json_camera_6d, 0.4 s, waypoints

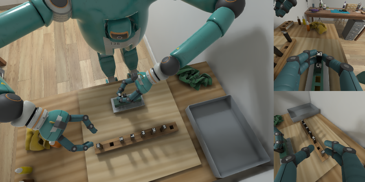R -154 151 499, 73 46 50, -24 86 -44, 26, tips 0 -22 146, 12 21 146, -12 21 146. L -69 19 641, -81 47 35, -30 -85 44, 9, tips 0 13 145, 12 -13 146, -12 -13 146. Base. Camera 1551, 3 -45 -89
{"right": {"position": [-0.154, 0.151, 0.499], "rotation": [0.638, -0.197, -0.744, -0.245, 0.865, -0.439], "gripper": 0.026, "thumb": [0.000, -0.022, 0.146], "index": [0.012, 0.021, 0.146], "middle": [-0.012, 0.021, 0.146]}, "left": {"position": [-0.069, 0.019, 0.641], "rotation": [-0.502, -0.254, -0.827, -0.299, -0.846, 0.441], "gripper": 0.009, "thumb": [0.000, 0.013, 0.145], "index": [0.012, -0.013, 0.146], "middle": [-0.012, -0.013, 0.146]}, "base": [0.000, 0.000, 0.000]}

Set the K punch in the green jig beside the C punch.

{"right": {"position": [-0.154, 0.150, 0.499], "rotation": [0.638, -0.197, -0.744, -0.245, 0.865, -0.438], "gripper": 0.026, "thumb": [0.000, -0.022, 0.145], "index": [0.012, 0.021, 0.146], "middle": [-0.012, 0.021, 0.146]}, "left": {"position": [-0.069, 0.025, 0.654], "rotation": [-0.502, -0.254, -0.827, -0.299, -0.846, 0.442], "gripper": 0.000, "thumb": [0.000, 0.002, 0.140], "index": [0.012, -0.003, 0.142], "middle": [-0.012, -0.003, 0.142]}, "base": [0.000, 0.000, 0.000]}
